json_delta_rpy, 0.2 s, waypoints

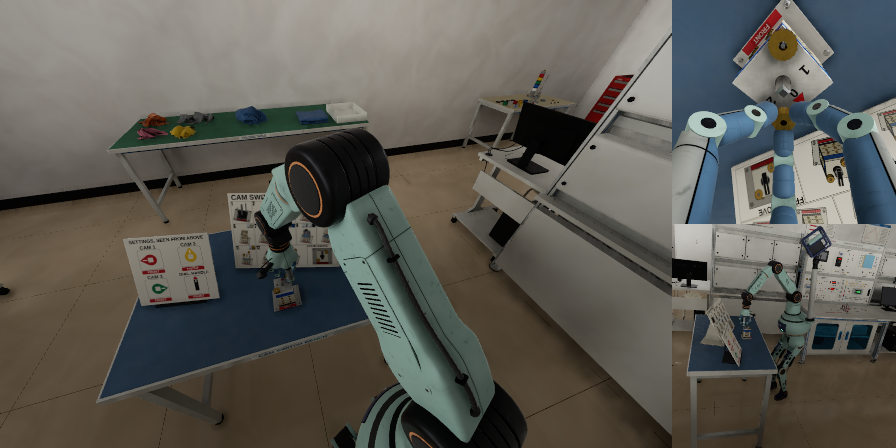R 499 55 109, 1 0 -100, 100 -5 1, 13, tips 0 -15 146, 12 7 146, -14 8 146. Base. Camera 41 164 748, 61 -41 -68, -56 -83 0

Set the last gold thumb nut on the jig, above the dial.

{"arm": {"position": {"x": 0.0, "y": -0.1, "z": -2.6}, "grip": 0.00, "thumb": {"thumb_x": 0.0, "thumb_y": 6.8, "thumb_z": -3.1}, "index": {"index_x": -7.8, "index_y": -3.5, "index_z": -4.0}, "middle": {"middle_x": 9.0, "middle_y": -5.7, "middle_z": -4.9}}, "base": {"forward": 0.1, "left": 0.0, "turn_left": 0.0}}
